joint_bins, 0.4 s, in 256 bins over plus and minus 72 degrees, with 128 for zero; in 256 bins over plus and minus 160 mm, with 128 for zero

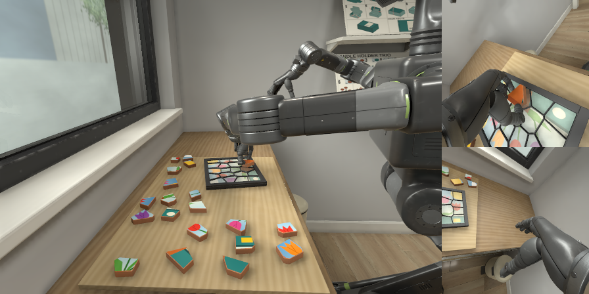R joints 128 80 -101 131 -104 88 -116, 393 -336 256, -1 0 -100, 97 -26 -1, 96, tips 15 -12 123, 21 106 124, 4 106 125, -13 107 122, -28 104 102. L joints 87 14 -96 76 111 -52 -45, 482 -75 53, 0 0 -100, 11 99 0, 22, tips 17 -21 107, 17 -71 108, 7 -45 63, -10 -43 56, -22 -42 51. Torso joints 259. Base. Camera 254 754 395, 35 -88 -31, -93 -36 -3

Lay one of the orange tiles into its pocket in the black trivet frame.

128 128 128 128 128 128 128 255 128 128 128 128 128 128 128 128 128 128 128 128 128 128 128 127 128 128 127 128 128 127 18 128 128 128 128 128 128 128 128 128 128 128 128 128 128 128 128 128 128 128
